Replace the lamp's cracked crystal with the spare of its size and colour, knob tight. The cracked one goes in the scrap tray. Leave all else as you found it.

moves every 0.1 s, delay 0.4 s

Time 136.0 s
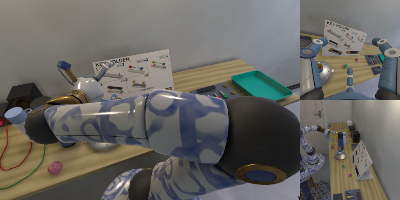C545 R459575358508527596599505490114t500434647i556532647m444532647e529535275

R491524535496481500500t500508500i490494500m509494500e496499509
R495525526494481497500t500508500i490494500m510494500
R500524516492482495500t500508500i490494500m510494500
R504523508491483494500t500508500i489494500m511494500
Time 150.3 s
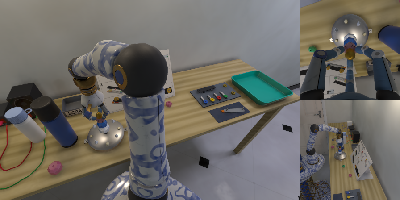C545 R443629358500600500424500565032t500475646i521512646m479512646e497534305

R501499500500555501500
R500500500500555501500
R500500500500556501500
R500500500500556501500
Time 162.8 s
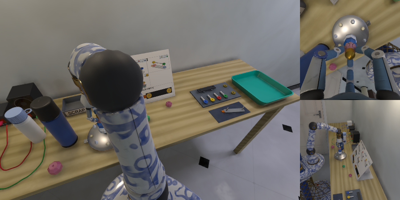C545 R443628358500600500569500427033t500475647i521512647m479513647e487533297

R500500500500497500500
R500500500500494500500t500505500i496497500m505497500
R500500500500490500500t500501500i496497500m505497500
R500500500500482500500i499500500m505497500
R500499500500471500500t500504498i496498498m504498498
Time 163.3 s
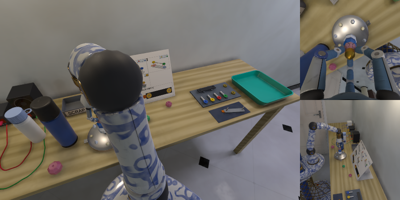C545 R443628358500600500570500429026t500479647i519511647m482511647e487533297

R500499500500461500500t500508497i492496496m507496496
R500498500500452499500t500510496i489493495m510494494
R500498500500448499500t500510496i489493494m511494493
R500499500500446500500
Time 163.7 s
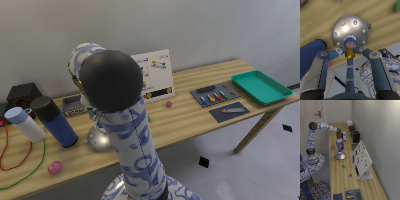C545 R443628358500600500590500457023t500480647i517510647m484509647e487533297

R500498500500446500500i490492494m511494494
R500498500501446500500
R500499500501446499500
R500499500500445499500
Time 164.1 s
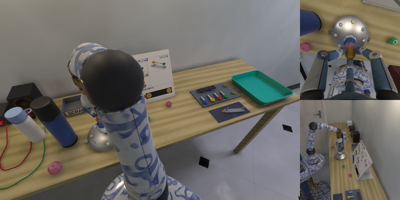C545 R443628358500600500598500522021t500481647i516510646m485509646e488533298

R500499500500445499500
R500499500500446500500
R500499500500447500500
R500499500500446499500
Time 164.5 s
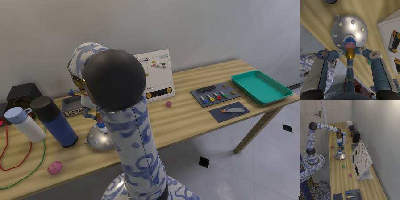C545 R443628358500600500552500585021t500481647i516510646m484509647e488533298

R500499500500446499500
R500499500500445499500
R500499500500445500500
R500499500501446500500
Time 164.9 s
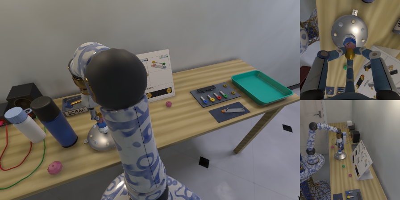C545 R443628358500600500466500594021t500481646i516510646m484509647e489533299

R500499500501446500500
R500499499500446499500
R500499500500446499500
R500498500500446499500
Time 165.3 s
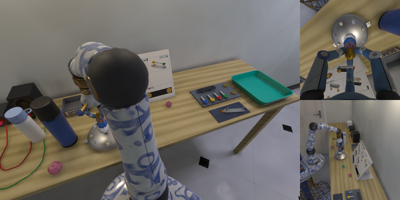C545 R443628358500600500413500550021t500481646i516510646m484509647e490533299

R500499499501446500500
R500499499501445500500i491492495m512495494
R500498499500446499500
R500499500500446499500
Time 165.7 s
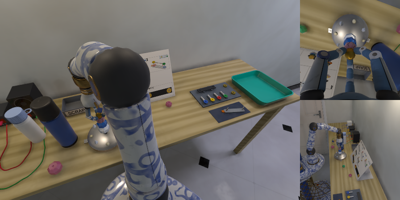C545 R443628358500600500407500463021t500481647i516510646m484509647e490533300

R500499500500446499500
R500499499500446500500
R500499499500445500500
R500499499501445500500
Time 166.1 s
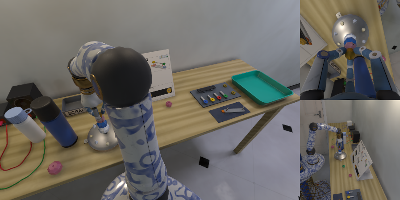C545 R443628358500600500453500412021t500481647i516509646m485509646e491533300

R500499500501454499500
R500499500500468499500
R500499500500481500500
R500499500500490500500
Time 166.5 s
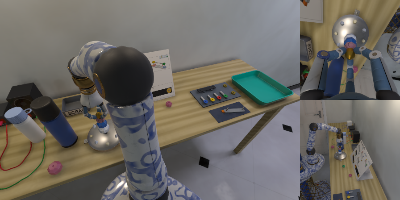C545 R443628358500600500539500408021t500481647i517509646m485509646e492533301

R501499500500494500500
R500499500500495500500
R500499500500494500500
R500499500500493500500i489494494m511493494
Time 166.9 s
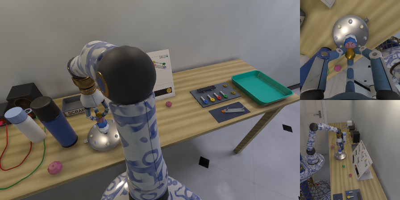C545 R443628358500600500560500420021t500481647i517509646m485510646e493533302

R501499500500492500500
R501499500500491500500
R500499500499490500500
R500500500499489500500
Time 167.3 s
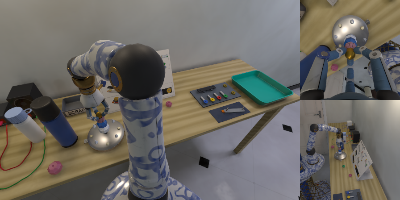C545 R443628358500600500567500426021t500481647i517509646m485510646e498534306

R500500500500487500500
R500499500500486500500
R500499500500485500500
R500499500500485500500
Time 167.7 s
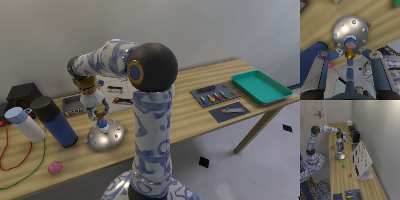C545 R443628358500600500579500439021t500481646i516510646m485509646e505537314

R500499500500488500500
Ri490492495
hold
hold
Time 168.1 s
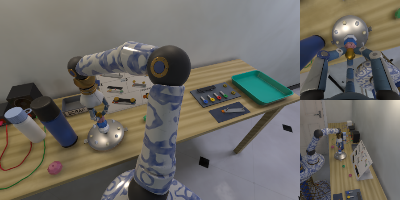C545 R443628358500600500590500457021t500481646i516510646m485509646e514545325

R500500500
hold
hold
hold
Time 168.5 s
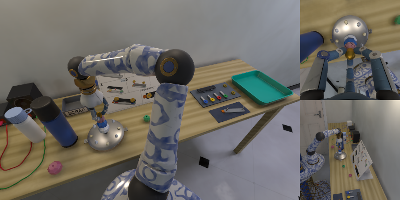C545 R443628358500600500591500460021t500481646i516510646m485509646e516547328

R500499500t500505498i494495497m507497497
R500499500500502500500t500501500i499499500m501499500e502502502
R500499500500506500500t500499500i501500500m499500500e503505505
R500500500500513500500t500498500i501501500m499501500e503505505
R500500500500529500500t500498499i501501499m498501499
R500500500499545501500t500498500i502502500m498501500
R500499500500552501500t500497500i503502500m496501500
R500499500500554500500i502501500m497501500e481480474
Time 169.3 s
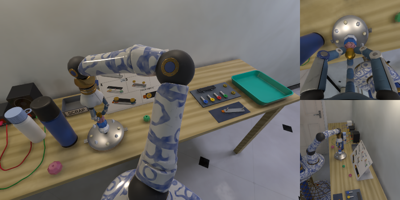C545 R443628358500600500584500446025t500479647i518510647m483511647e517549330

R500500500500555500500t500498500
R500500500500555501500
R501499500500555501500i501500500
R500499500500554501500m499500500
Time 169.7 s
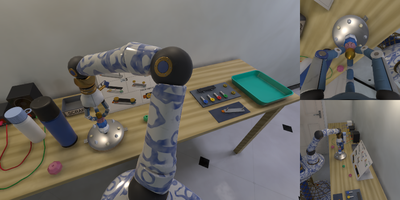C545 R443628358500600500533500406031t500477647i520512647m480512647e511542321

R500500500500554500500
R500500500500554500500
R500499500500554501500
R500499500500554501500
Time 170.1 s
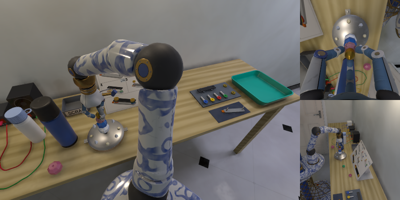C545 R443628358500600500446500416032t500476647i521512646m479512647e504537312

R500500500499554501500
R500500500499555501500
R500500500500554501500e496499496
R500500500500554500500
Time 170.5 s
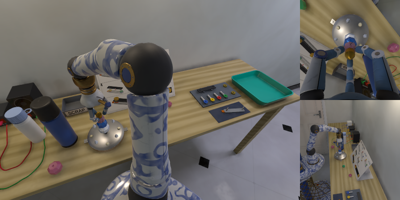C545 R443628358500600500402500481033t500476647i521512646m479512647e499535307

R500500500500554500500
R500500500500554501500
R500499500500554501500
R501499500500555501500
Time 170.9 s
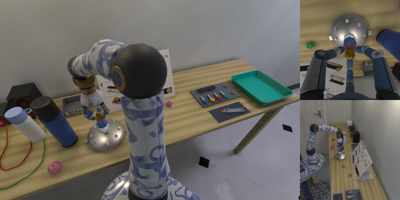C545 R443628358500600500413500549033t500476647i521512646m479512647e497534305

R500500500500555501500
R500500500500554501500
R500500500499554500500
R500500500499554501500
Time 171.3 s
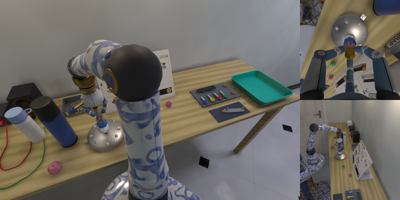C545 R443628358500600500475500597033t500476647i521512646m479512647e495533303

R500500500500554501500
R500499500500554500500
R500499500500555500500e500500500
R500500500500555501500
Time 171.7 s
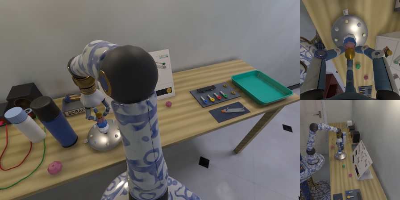C545 R443628358500600500552500585033t500476647i521512646m479512647e493533302

R501500500500554501500
R500500500500554500500
R499500500500553500500
R500500500500549501500
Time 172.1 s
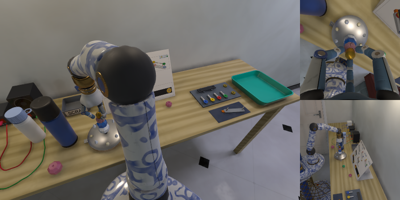C545 R443628358500600500598500521033t500476647i521512646m479512647e492533301

R500499500500535501500
R500500500500520500500
R500500500500510500500
R500500500500505500500e494500496
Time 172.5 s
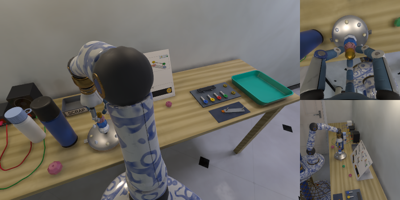C545 R443628358500600500585500448033t500476647i521512646m479512647e491533300

R500500500500504500500e492500495
R499500500500503500500e493500495
R501500501500503500500e494500496
R501499500500503500500e494500496
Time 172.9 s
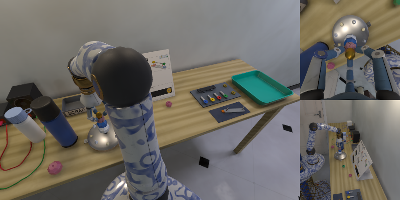C545 R443628358500600500573500431033t500476647i521512646m479512647e490533299

hold
hold
hold
hold
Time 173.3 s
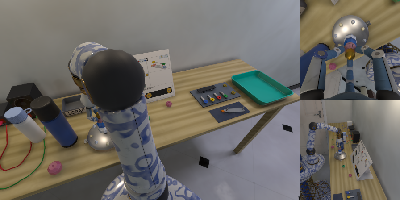C545 R443628358500600500569500428033t500476647i521512646m479512647e487533297

Rt500503500i498499500m502499500
R500500500500498500500t500505500i496498500m504498500
R500500500500496500500t500505500i496498500m504498500
R500500500500492500500t500505500i496498500m504498500
R500500500500486500500t500505500i496498500m504498500
R500500500500476500500t500501500i499500500m501500500
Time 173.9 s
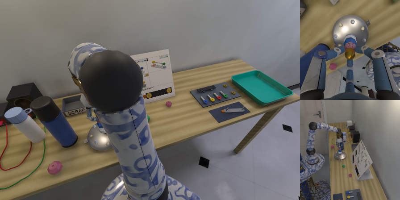C545 R443628358500600500570500428029t500478647i520511647m480511647e487533297

R500499500500466499500t500504498i496497498m505497498
R500499500500457499500t500507496i492494495m509495495
R500498500500450500500t500509495i489493494m512494494
R500498500500446500500
